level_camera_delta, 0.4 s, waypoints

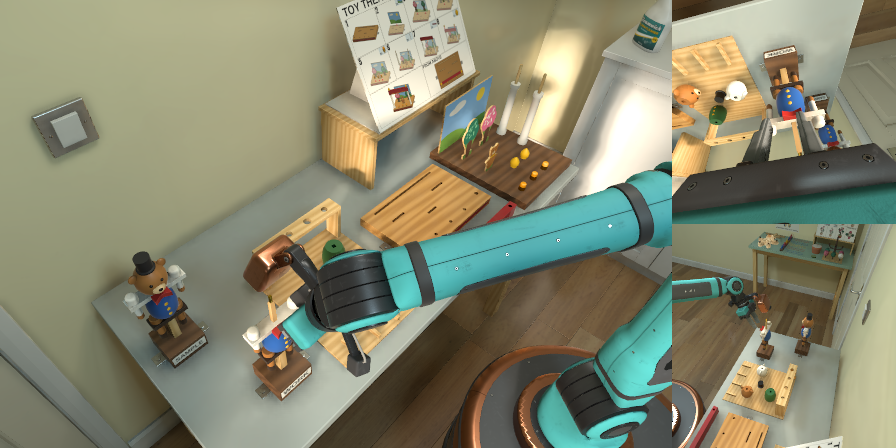R -58 654 402, -37 86 33, -68 -1 -73, 34. Camera 875, 0 73 69, 100 0 0

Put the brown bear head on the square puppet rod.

R583554595500559499500
